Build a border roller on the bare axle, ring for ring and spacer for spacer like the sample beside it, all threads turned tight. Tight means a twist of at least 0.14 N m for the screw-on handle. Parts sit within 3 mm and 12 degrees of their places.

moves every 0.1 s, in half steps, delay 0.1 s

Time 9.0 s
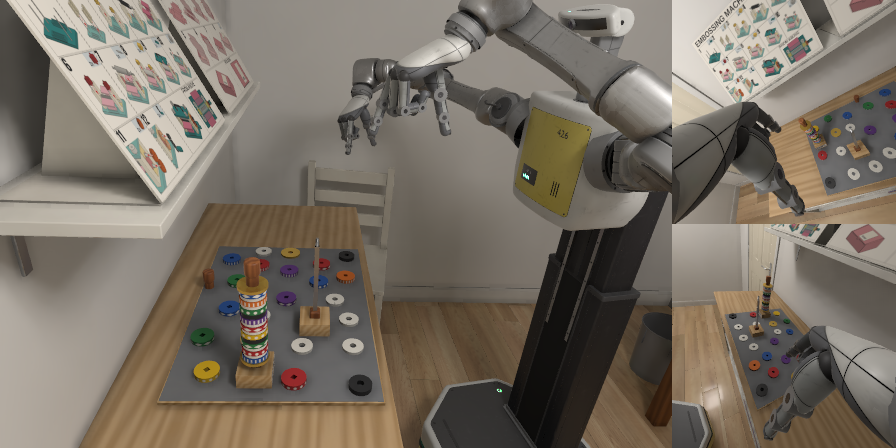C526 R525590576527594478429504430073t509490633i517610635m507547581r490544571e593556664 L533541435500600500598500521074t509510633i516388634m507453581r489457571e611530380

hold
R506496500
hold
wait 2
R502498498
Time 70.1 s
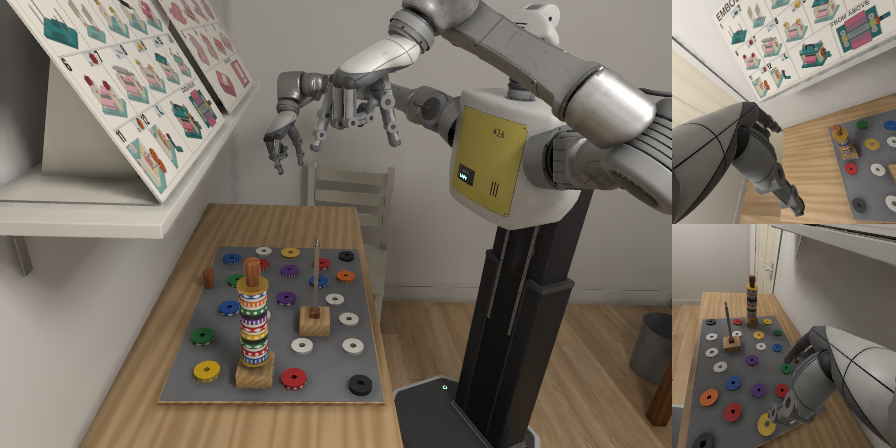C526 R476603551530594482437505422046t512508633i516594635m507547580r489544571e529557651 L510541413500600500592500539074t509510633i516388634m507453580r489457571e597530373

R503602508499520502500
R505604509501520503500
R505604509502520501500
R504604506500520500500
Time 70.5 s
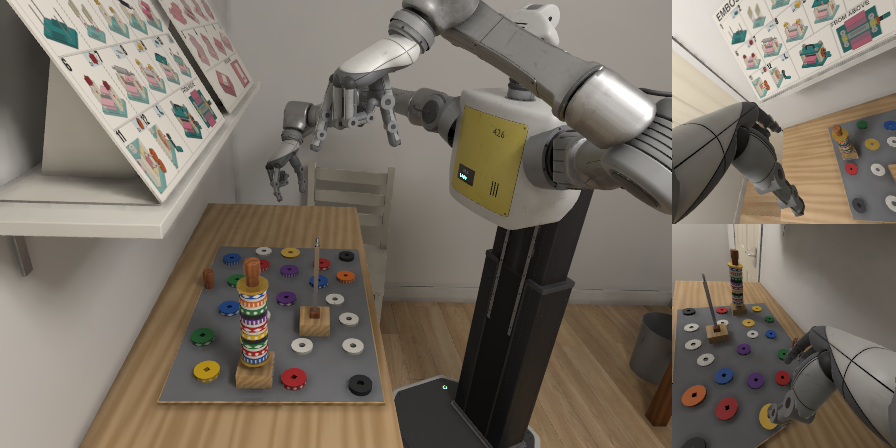C526 R476624552527594478427505432046t512508633i516593635m507547580r489544571e532567653 L510541413500600500592500539074t509510633i516388634m507453580r489457571e597530373

R504604506499520502500
R503604508501518503500
R504602506501518503500
R502598505501518503500
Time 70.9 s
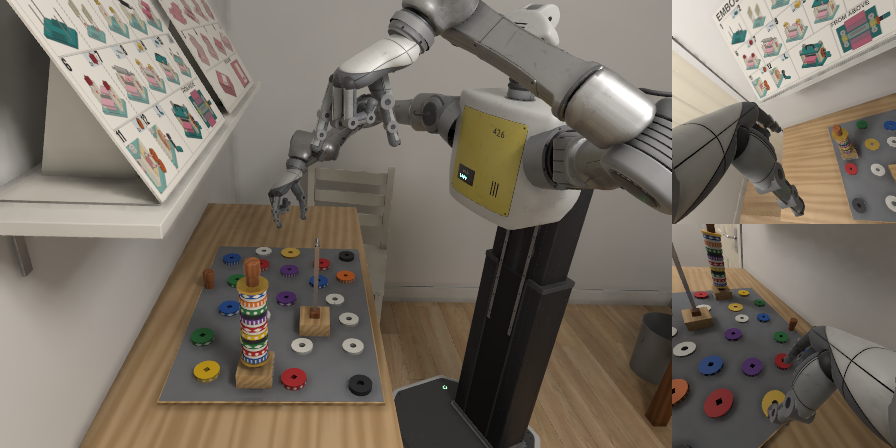C526 R476646554523594475418505442046t512508633i516593635m507547580r489544571e536585653 L510541413500600500592500539074t509510633i516388634m507453580r489457571e597530373

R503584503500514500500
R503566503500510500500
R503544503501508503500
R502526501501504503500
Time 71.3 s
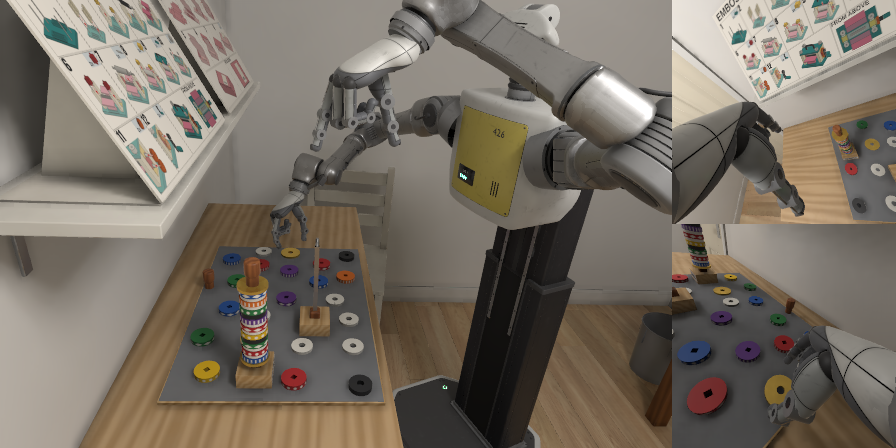C526 R476661554521594473414504449046t512508633i516593635m507547580r489544571e541598651 L510541413500600500592500539074t509510633i516388634m507453580r489457571e597530373

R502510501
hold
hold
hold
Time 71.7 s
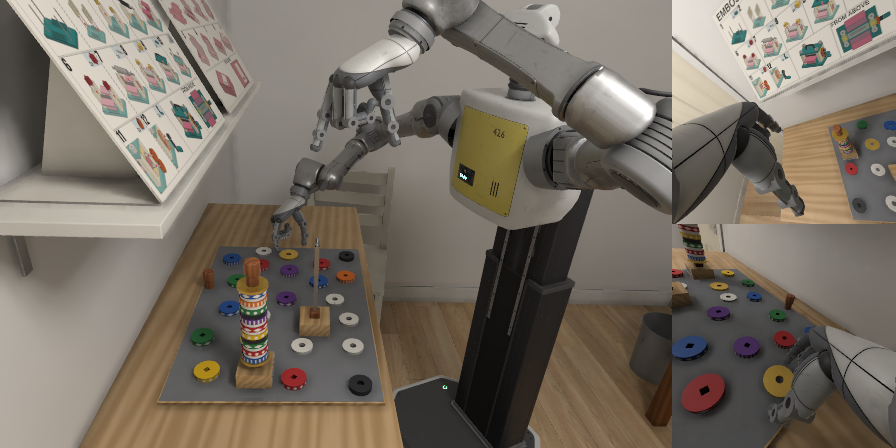C526 R476662554521594473414504450046t512508633i516593635m507547580r489544571e541599650 L510541413500600500592500539074t509510633i516388634m507453580r489457571e597530373

hold
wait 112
R500492496500498500500
R497484490500496500500
R494480483500494500500
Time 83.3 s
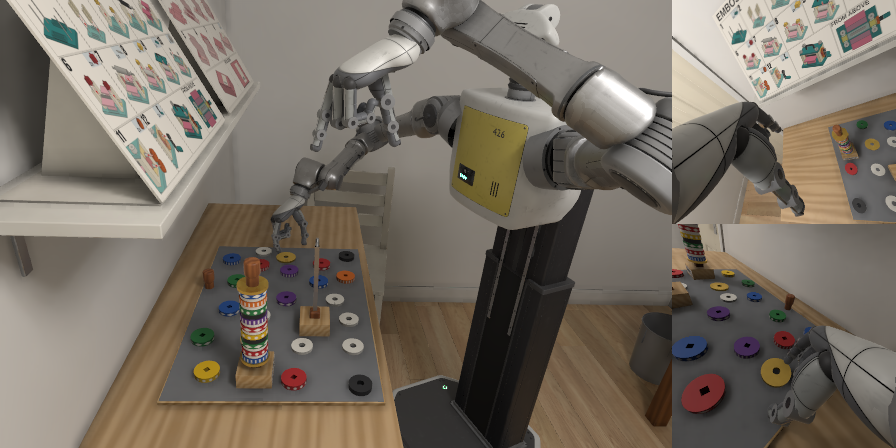C526 R476662554521594473414504449046t512508633i516593635m507547580r489544571e540599650 L510541413500600500592500539074t509510633i516388634m507453580r489457571e597530373

R491484475500492500500
R491498470500490500500
R492510471500490500500
R497512481
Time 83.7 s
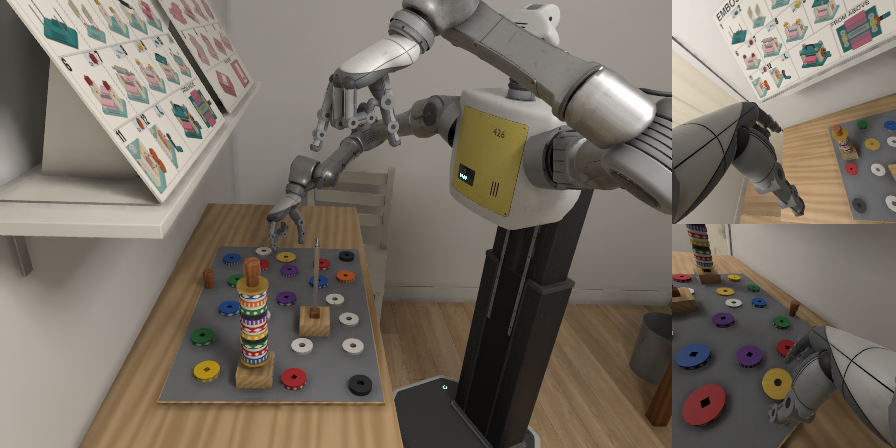C526 R473660549523594474418504444046t512508633i516593635m507547580r489544571e535600646 L510541413500600500592500539074t509510633i516388634m507453580r489457571e597530373

R500512494
hold
hold
hold
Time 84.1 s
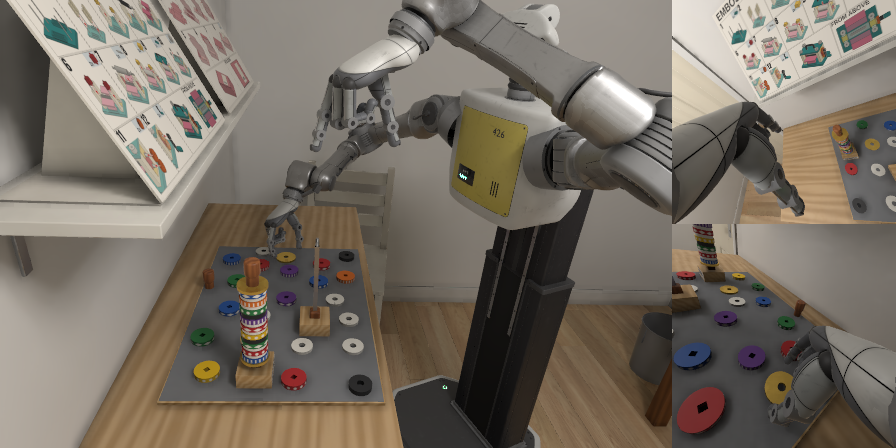C526 R473662547523594475418504442046t512508633i516593635m507547580r489544571e535601646 L510541413500600500592500539074t509510633i516388634m507453580r489457571e597530373

hold
hold
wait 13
R502502501
R501514498t501503496i500496496
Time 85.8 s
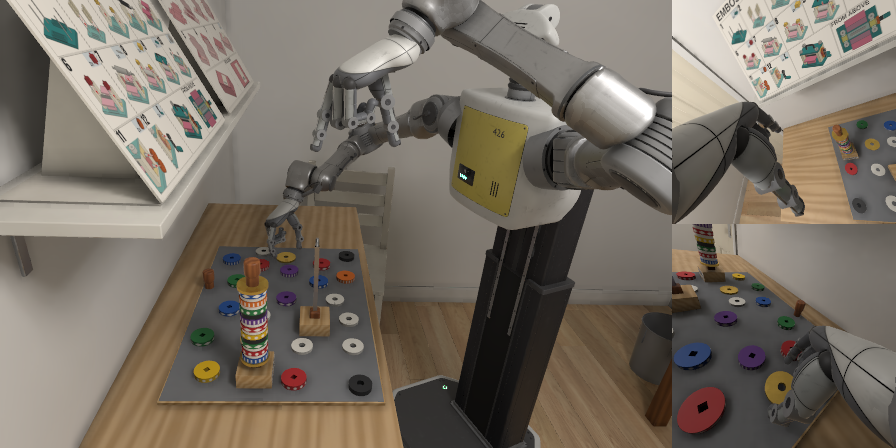C526 R473662547523594475418504442046t512508633i516593635m507547580r489544571e535601646 L510541413500600500592500539074t509510633i516388634m507453580r489457571e597530373

R501528498t501504495i500495495
R503528499t501504495i500496495
R504522502t501505495i500496495
R502514501t501505495i500496495
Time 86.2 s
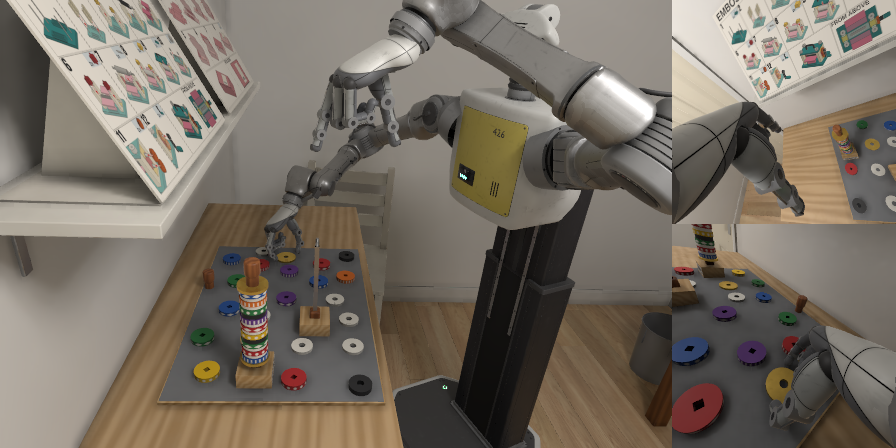C526 R473668547523594475418504442038t513513628i516588629m507547580r489544571e535605644 L510541413500600500592500539074t509510633i516388634m507453580r489457571e597530373

R502510501500500500500t501504496i500495495
R502508501t501503497i500494497
Rt499497503i500494499
Rt499501503i500496500
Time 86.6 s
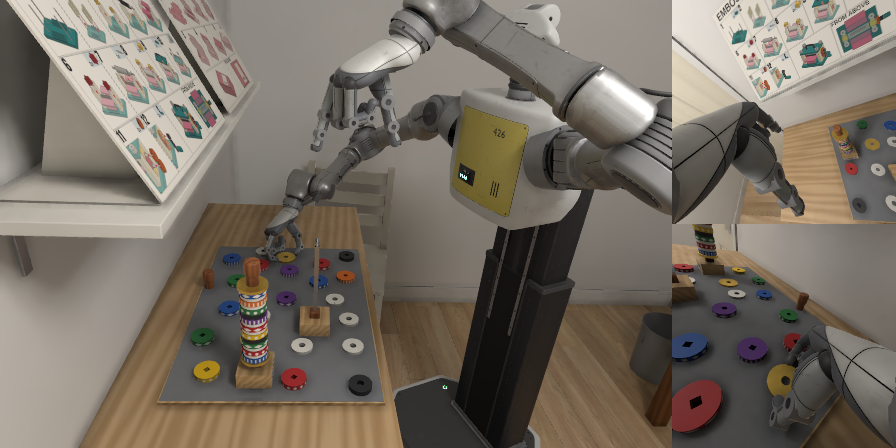C526 R473669547523594474418504442033t514517623i517584624m507547580r489544571e535606644 L510541413500600500592500539074t509510633i516388634m507453580r489457571e597530373

Rt500505503i500495500m500500497r500500498
Rt500506501r500500497
Rt500506499i500495498m500500496
Rt500505499m500500497r500500497
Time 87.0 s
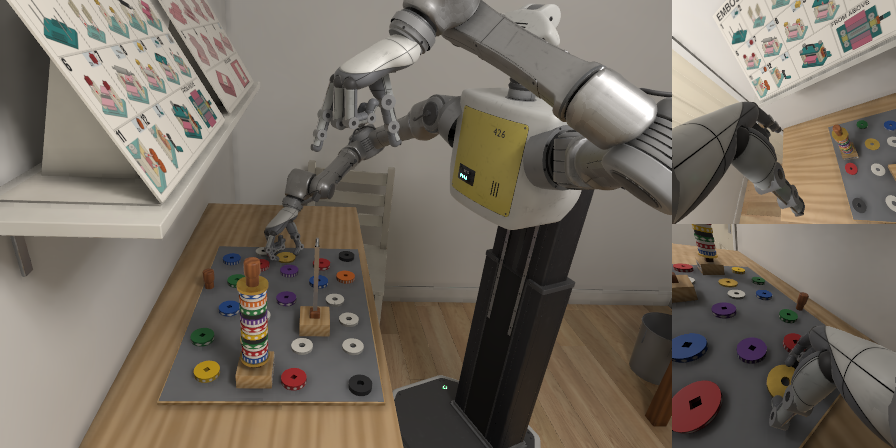C526 R473669547523594475418504442031t514517626i516582624m507547578r489544569e535605644 L510541413500600500592500539074t509510633i516388634m507453580r489457571e597530373

R504504502t500505499i501495499m500500497
R504500502t500505500
hold
R502498501
R502496501
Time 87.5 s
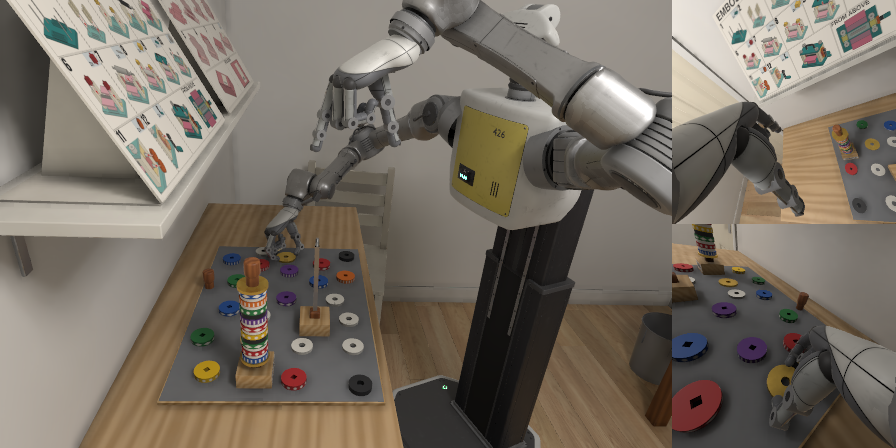C526 R473669547523594474418504442031t514517625i517582624m507547574r489544567e535605644 L510541413500600500592500539074t509510633i516388634m507453580r489457571e597530373

R502494501
R502492501t500506498r500501499
R502490501t500505498i500494498
R503486499t500506498i500493498m500500499
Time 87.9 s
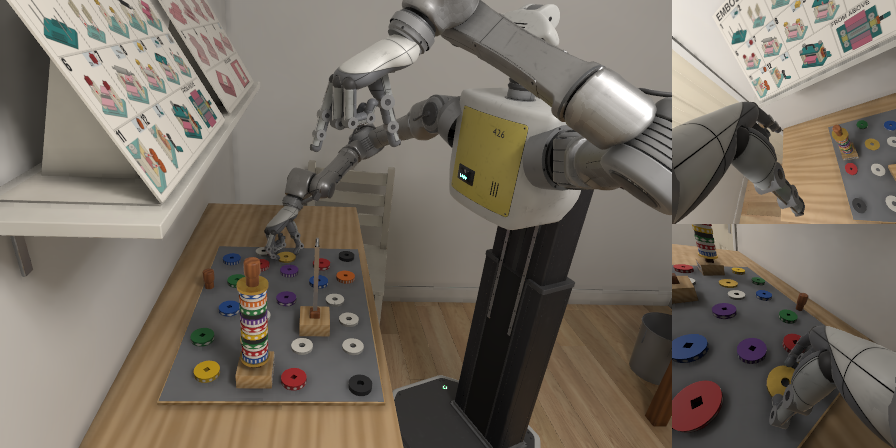C526 R473668547523594474418504442030t514518625i517581624m507547574r489545566e535604644 L510541413500600500592500539074t509510633i516388634m507453580r489457571e597530373

R503478493500498500500t500507499i501492498m500500498r500500498
R504468484500494500500t500508499i501492498
R507456468500488500500t500509498i501491497m500501498r500501498
R509446452500482500500t500510498i501490498m500501498r500501498
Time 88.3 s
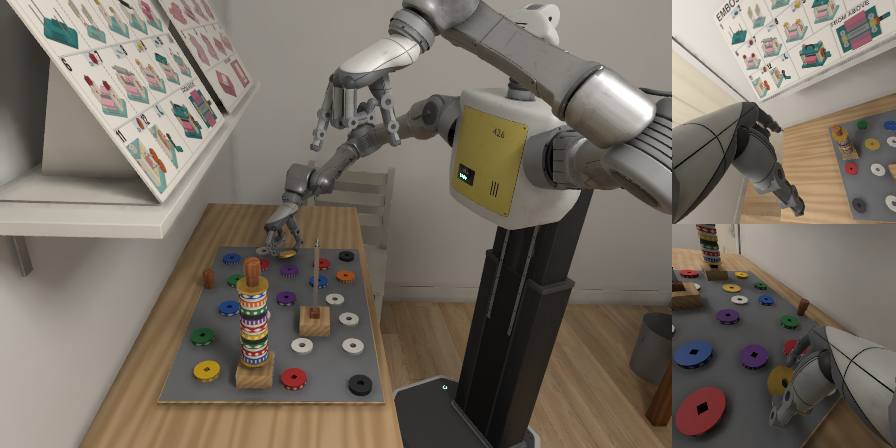C526 R473662544524594475421504439030t514518625i517581624m507547572r489545564e532602644 L510541413500600500592500539074t509510633i516388634m507453580r489457571e597530373

R509436435500476500500t501511497i502489497m500501497r500501498
R512430423500472500500t501512498r500501498
R512428417500472500500t501512497i502488496m500500498
R513428415500472500500t500512497r500500499
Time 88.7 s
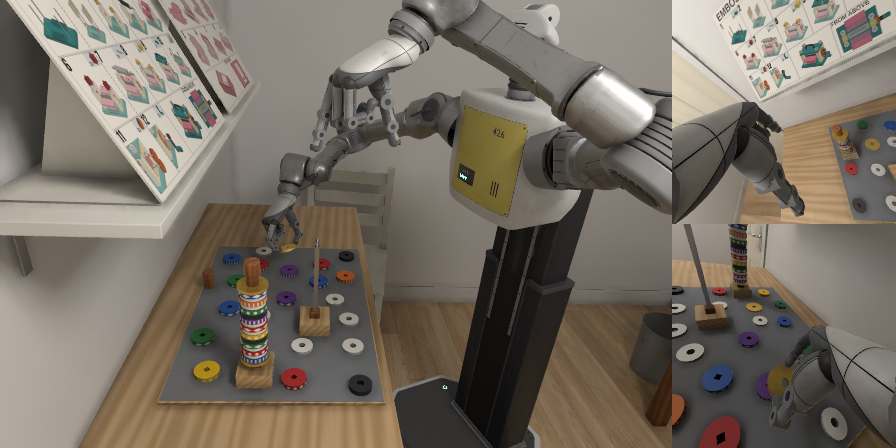C526 R475649529528594481433505425030t514518624i517581624m507548569r489546562e520598636 L510541413500600500592500539074t509510633i516388634m507453580r489457571e597530373

R513428415498472499500t500512497m500500499r500500499
R514428417498472499500t500512498
R514428417500474500500t501512498
R517428416500476500500t501512498
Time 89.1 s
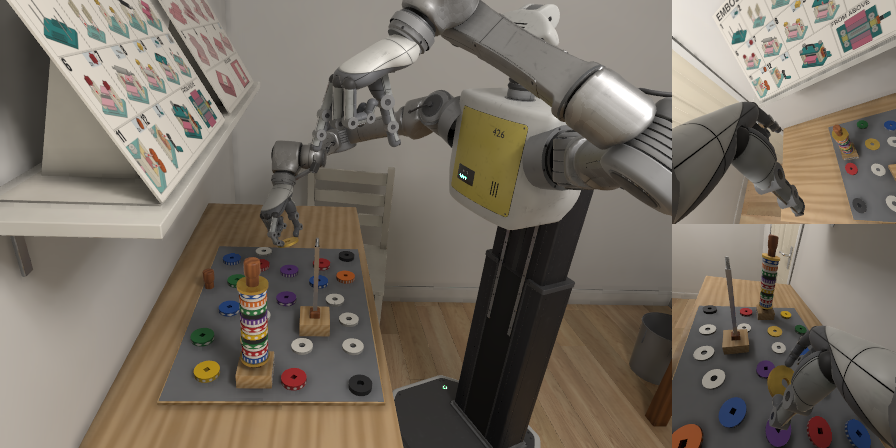C526 R478635512532594486449505414030t514518624i517581624m507548568r489546561e507595623 L510541413500600500592500539074t509510633i516388634m507453580r489457571e597530373

R520430415500478500500t501512498
R520432415497480501500t501512498
R520434415497482501500t501512498
R522436414500486500500t501512498
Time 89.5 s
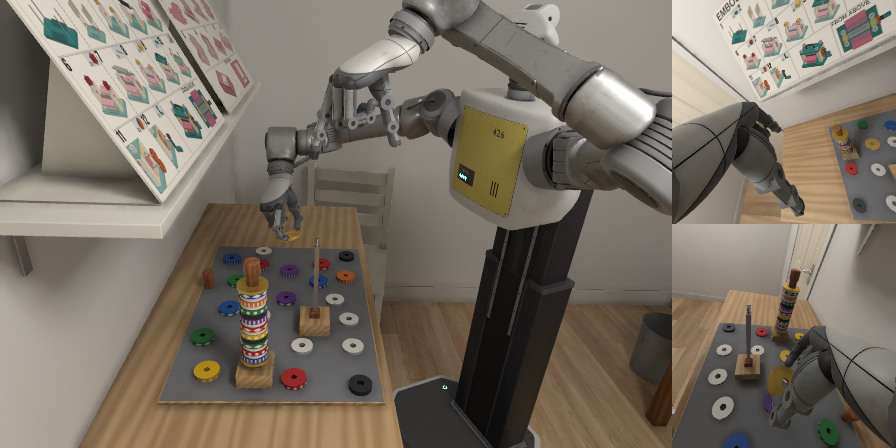C526 R482621494533594491463504407030t514518624i517581624m507548568r489546561e496592606 L510541413500600500592500539074t509510633i516388634m507453580r489457571e597530373

R523438417500492500500t501512498
R526442420t501512498
R523454432t501512498
R520464446t501512498
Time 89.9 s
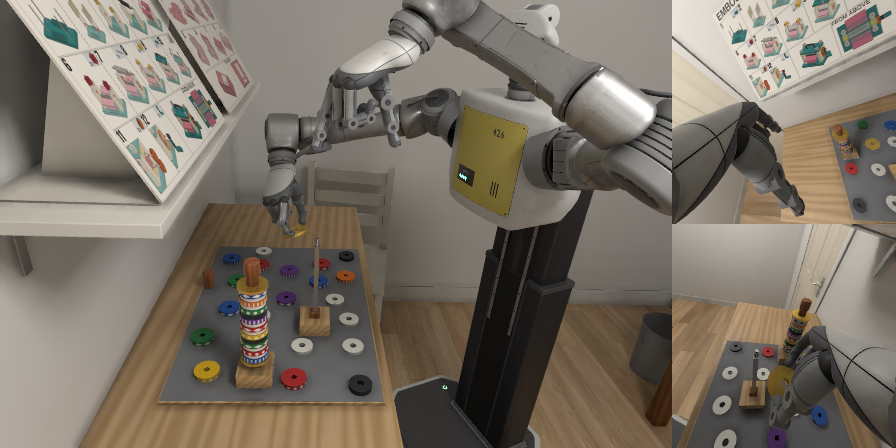C526 R486610477534594493467505406030t514518624i517580623m507548568r489546561e489588589 L510541412500600500592500539074t509510633i516388634m507453580r489457571e597530373

R515476463t501512498
R511484479t501512498
R505492493t501513498
Rt501513498
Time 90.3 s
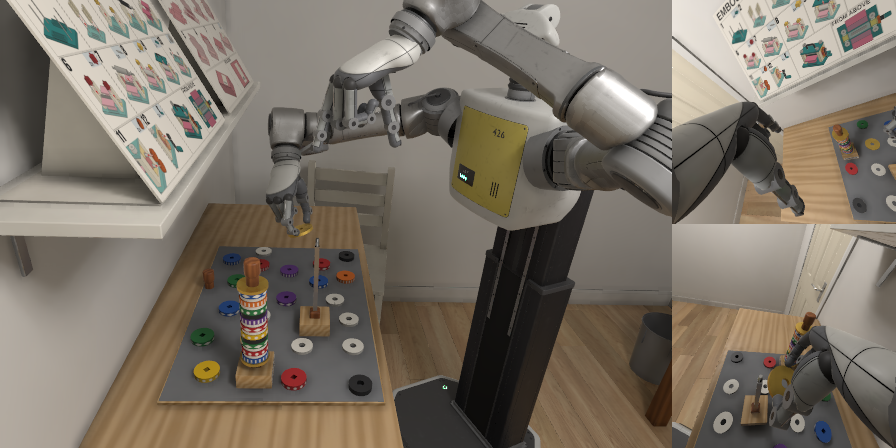C526 R488606471534594492466504406030t514518624i517580623m507548568r489546561e488586583 L510541412500600500592500539074t509510633i516388634m507453580r489457571e597530373

R501498503t501512498
Rt501512497
Rt501512497
Rt501512497
Rt501512498
R500498504t501512498
Rt501512498
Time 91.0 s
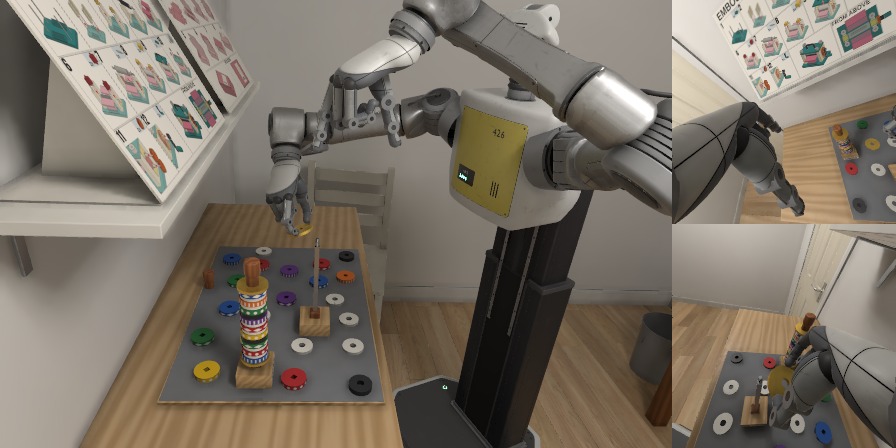C526 R488606471534594492466504406030t514518624i517580623m507548568r489546561e488587583 L510541412500600500592500539074t509510633i516388634m507453580r489457571e597530373

R501498503t501512498
Rt501512498
Rt501512498
Rt501512498
Rt501512498
Rt501513498
Rt501513497
Rt501512497
Rt501512497
hold
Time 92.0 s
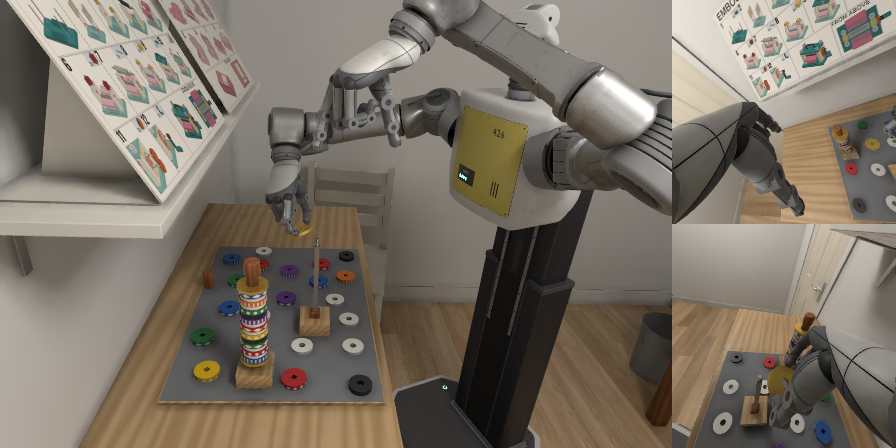C526 R488606471534594492466504406031t514518624i517580623m507548568r489546561e488587583 L510541412500600500592500539074t509510633i516388634m507453580r489457571e597530373

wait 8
R506498502501500503500
R521498496504500512500
R537498489508500523500
R547498485510500528500
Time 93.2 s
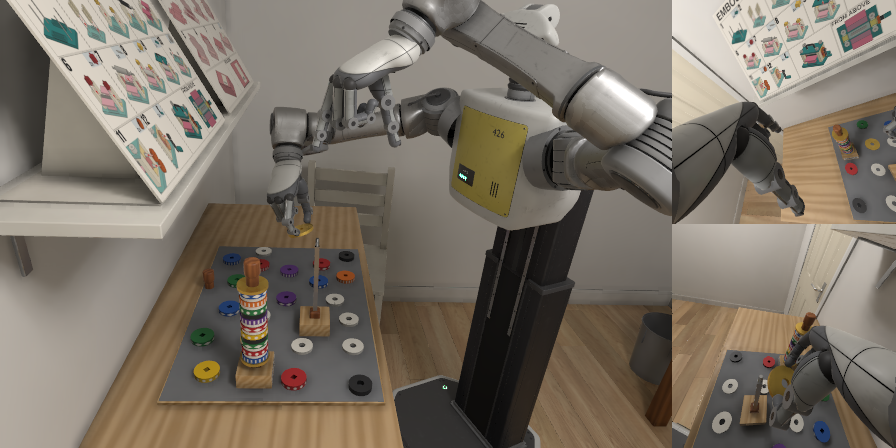C526 R490607471528596494466504406031t514518624i517580623m507548568r489546561e487586581 L510541413500600500592500539074t509510633i516388634m507453580r489457571e597530373

R549498485509500530500
R539498490506498522500
R524498495503498514500
R511508500
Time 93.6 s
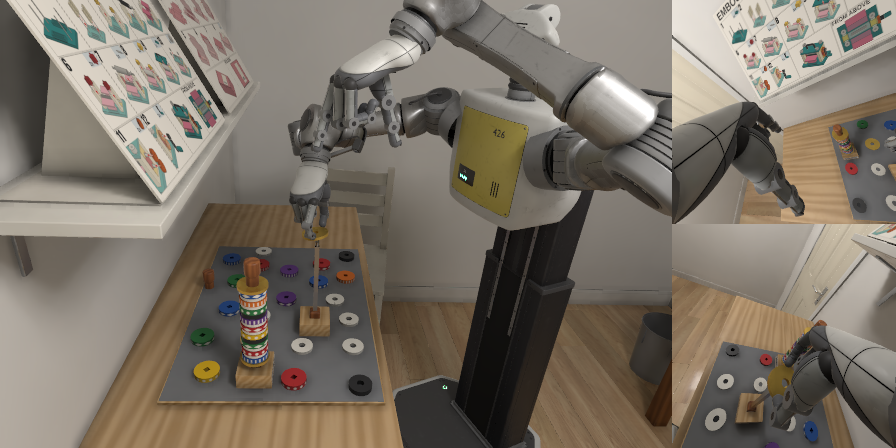C526 R498607468511599500466503406031t514518624i517580623m507548568r489546561e486584575 L511541412500600500592500539074t509510633i516388634m507453580r489457571e597530373

R504516502
R501520503
R501520503
R503522503
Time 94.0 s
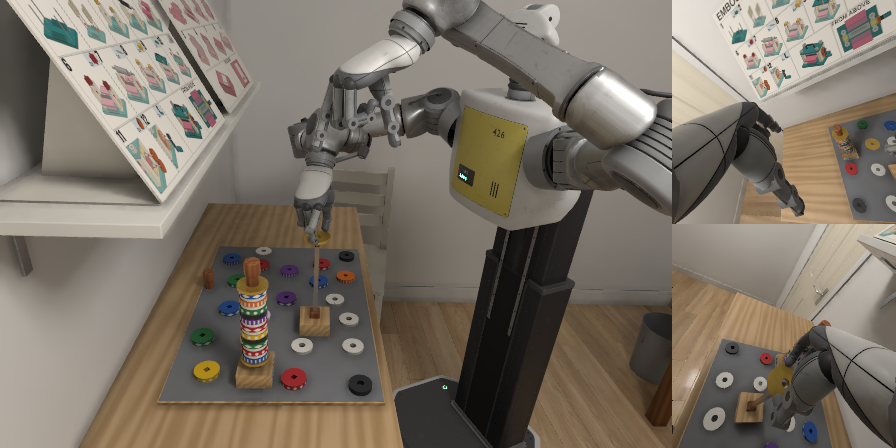C526 R498611468509600500466503406031t514518624i517580623m507548568r489546561e487587576 L510541412500600500592500539074t509510633i516388634m507453580r489457571e597530373

R503520503501500498500
R498520504496500488500
R497520503492502477500
R494520504491502470500
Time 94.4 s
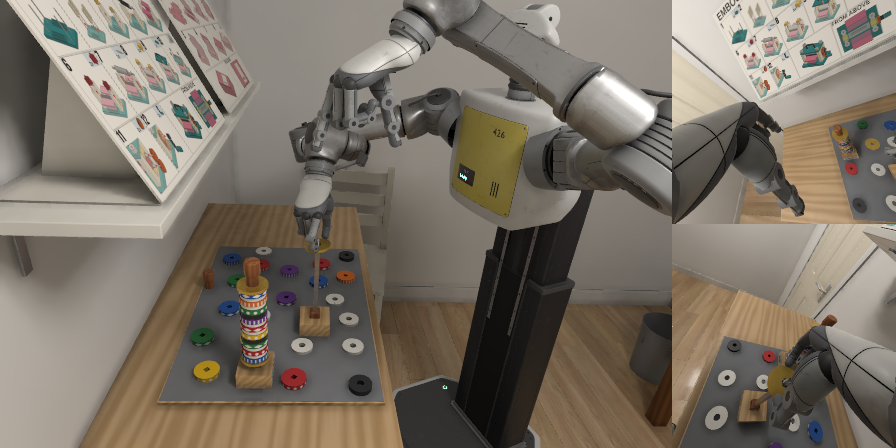C526 R498615468515599499466504406031t514518624i517580623m507548568r489546561e488591578 L510541412500600500592500539074t509510633i516388634m507453580r489457571e597530373

R493522506491500470500
R496534505494500478500
R501552503496500490500
R504574502
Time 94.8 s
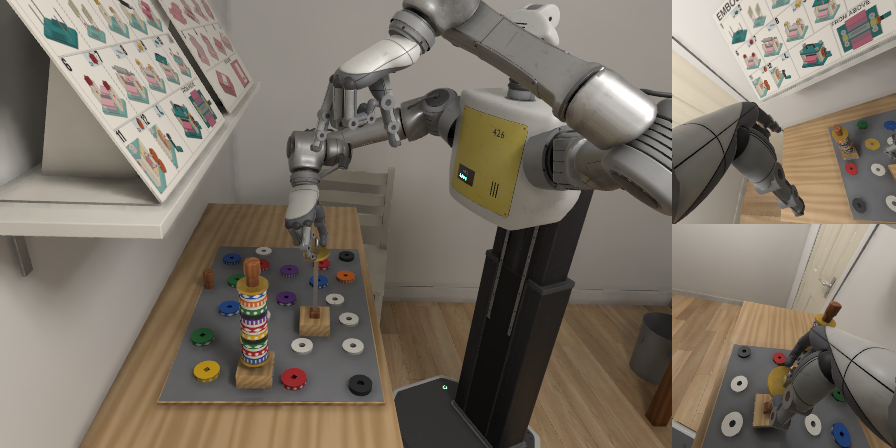C526 R498622468533594494466505406030t514518624i517580623m507548568r489546561e491597582 L510541413500600500592500539074t509510633i516388634m507453580r489457571e597530373

R504590502
R501598503t501510497i501492499
R501598503t500508498i501493500
R501576503t500500501i499503504m500499512r501497511
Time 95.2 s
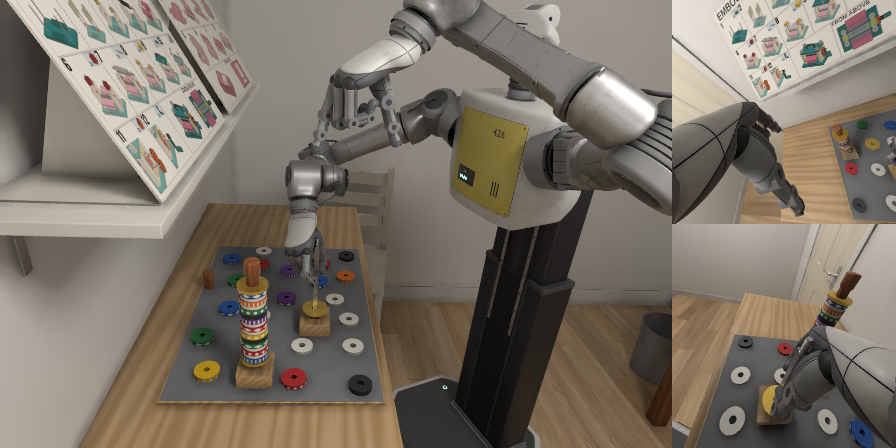C526 R498641468533594493467505406010t517531621i519567620m507548568r489546561e497608583 L510541412500600500592500539074t509510633i516388634m507453580r489457571e597530373

R501538503t500500502i499503504
Rt500502502i500499503
hold
R501498503t501505500i501494500
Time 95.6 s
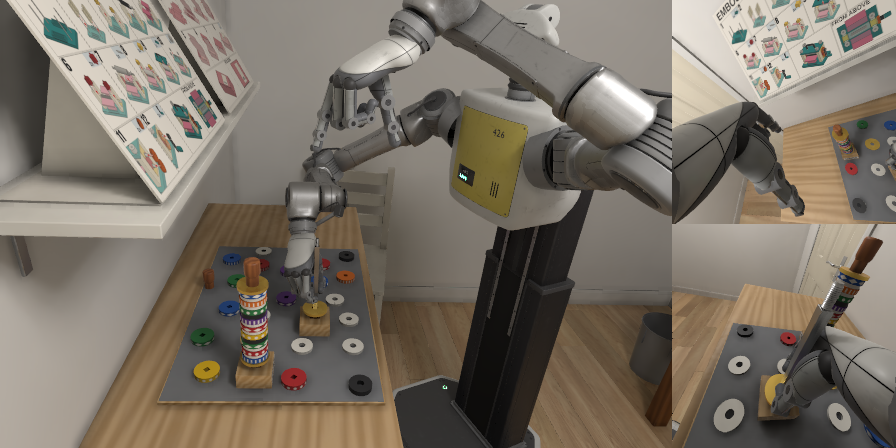C526 R498648468533594493467505406007t517534623i518567624m507547580r490543571e498611583 L510541412500600500592500539074t509510633i516388634m507453580r489457571e597530373

Rt501506500i500494500
Ri500494500
R502498501t500500499i500494500
Rt500502499i500498499
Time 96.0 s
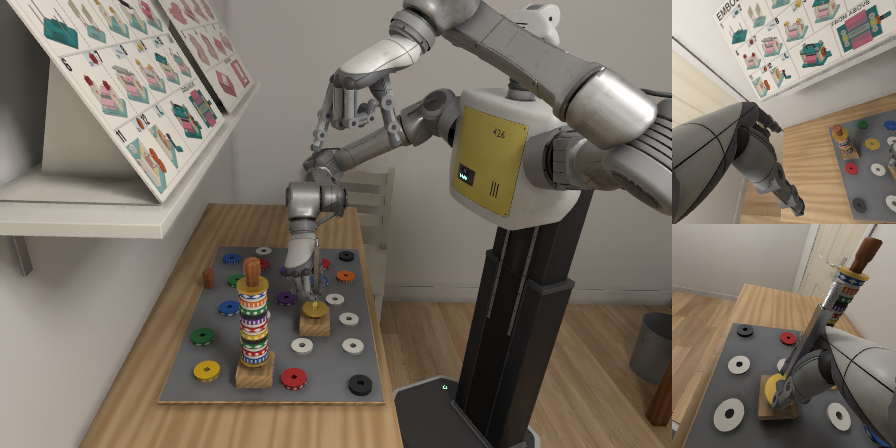C526 R498648468533594493466505406000t518538623i519561625m507547580r490543571e498611584 L510541413500600500592500539074t509510633i516388634m507453580r489457571e597530373

Rt501506498i501495497m500500499r500500499
Rt501511497i502492495m500500496r500500497
Rt501513495i502490494
Rt501512496m500500497r500500497
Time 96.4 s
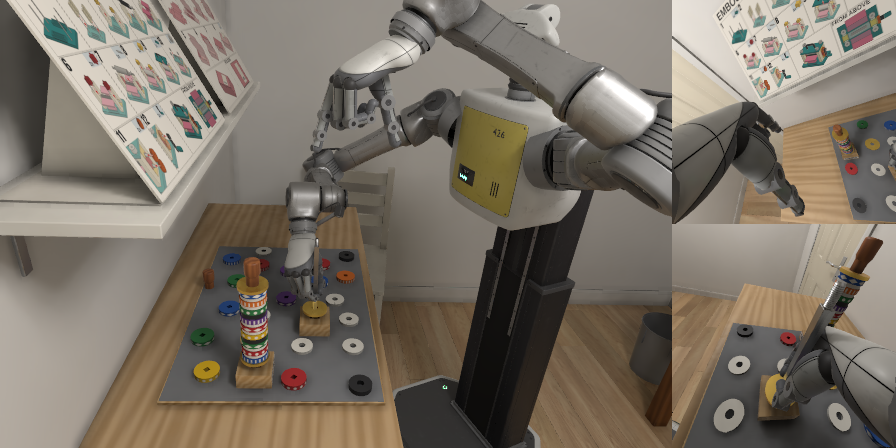C526 R498648468533594493466505406000t518540622i520559623m507547578r490544570e498611583 L510541412500600500592500539074t509510633i516388634m507453580r489457571e597530373

Rt501511496m500500497r500500497
Rt501510497i502492496m500500497r500500497
Rt501509497i502492496m500500497r500500497
Rt500509496i501492496m500500497r500500497
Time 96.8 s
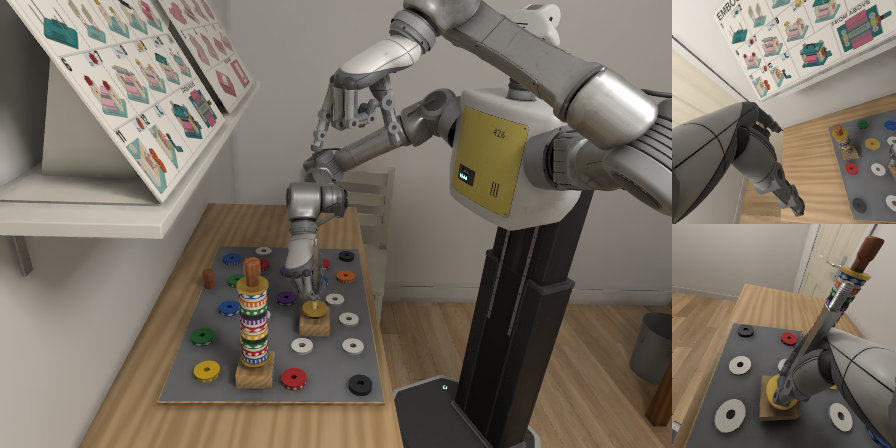C526 R498649468533594493466505406000t518543622i521556622m507548575r490544566e499611583 L510541412500600500592500539074t509510633i516388634m507453580r489457571e597530373

Rt501509496m500500497r500501497
hold
Rt501509497m500500497r499501498
hold
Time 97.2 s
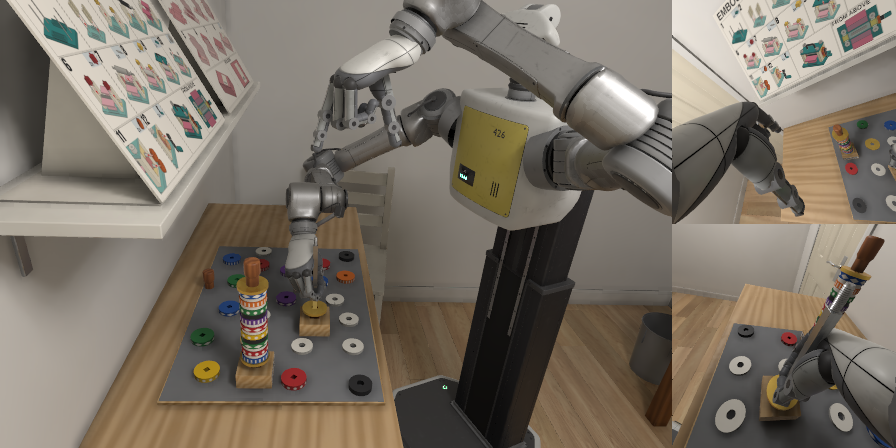C526 R498649468534594493467505406000t518543622i520555622m507549571r489545562e499611583 L510541412500600500592500539074t509510633i516388634m507453580r489457571e597530373

Rt500507498i501495498m500500498
Rt498496503i499507504m500499501r500500503
Rt496480506i497525508m500499504r500499506
R498496504t495474507i496534508m500497506r500499509
Rt495473504m500498506
Rt497482501m500499505
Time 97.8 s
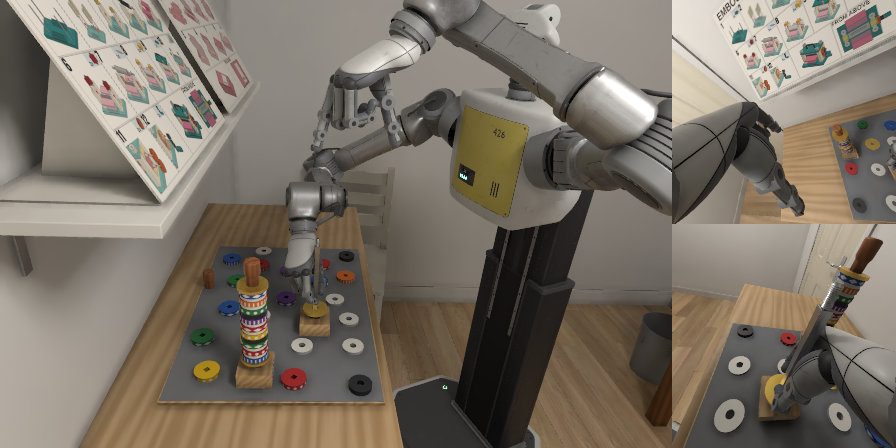C526 R498648468533594493466505406026t514522629i516583631m507547576r489544569e498611584 L510541412500600500592500539074t509510633i516388634m507453580r489457571e597530373

hold
Rt499496500
Rt500501500
hold
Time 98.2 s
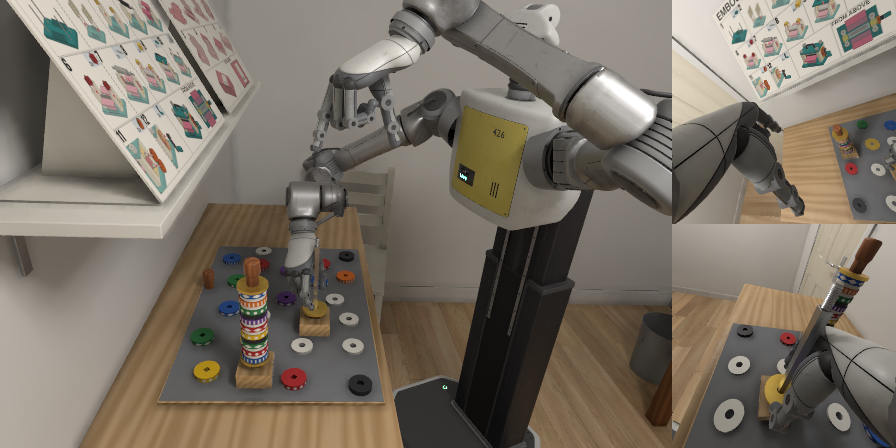C526 R498648468533594493466505406043t512510629i516590631m507547580r489544571e498611584 L510541412500600500592500539074t509510633i516388634m507453580r489457571e597530373

hold
R501494503
R496490505
R486490514
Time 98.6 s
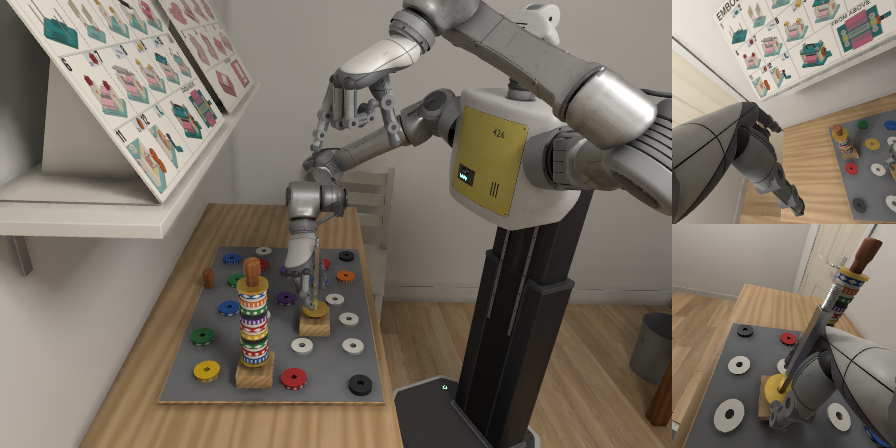C526 R498648468533594493466505406041t513512629i516590631m507547580r489544571e498610584 L510541412500600500592500539074t509510633i516388634m507453580r489457571e597530373

R472494527
R458498545
R445500560500498500500
R436500573
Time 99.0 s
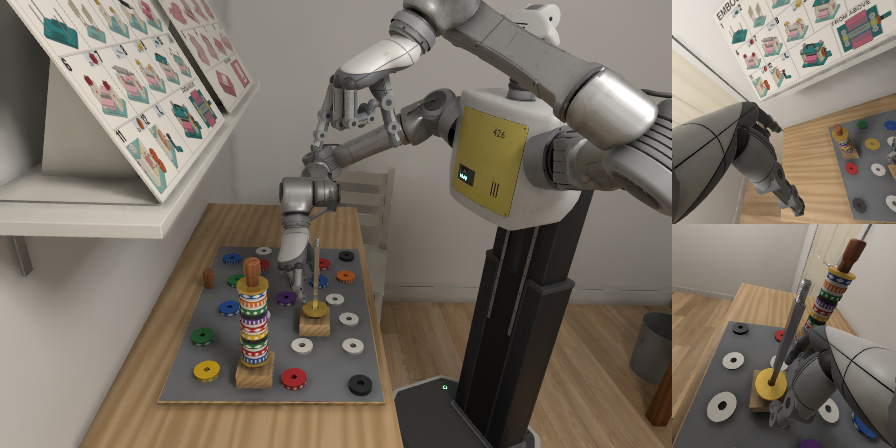C526 R491647475533594493467505406041t513512629i516590631m507547580r489544571e497607591 L510541412500600500592500539074t509510633i516388634m507453580r489457571e597530373

R430502582
R428502585500498500500
R431504584
R431502584500498500500
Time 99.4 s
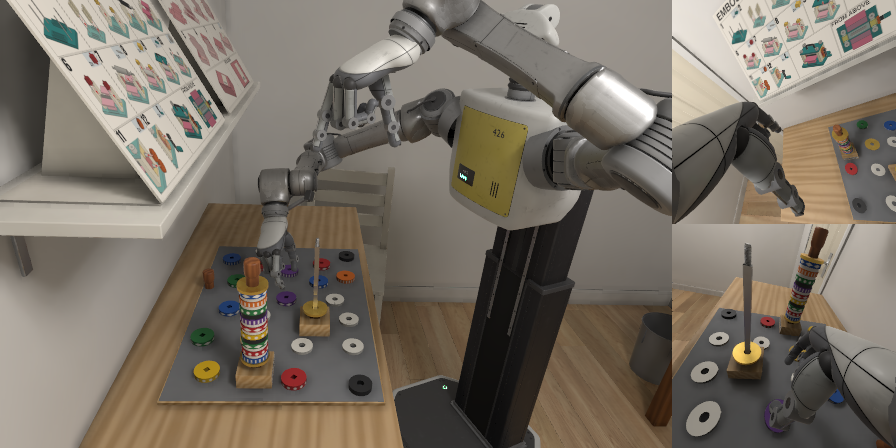C526 R476648491533594493468504405041t513512629i516590631m507547580r489544571e498600603 L510541413500600500592500539074t509510633i516388634m507453580r489457571e597530373

R431504584501498498500
R429504583500496500500
R432506582
R431508584502498501500
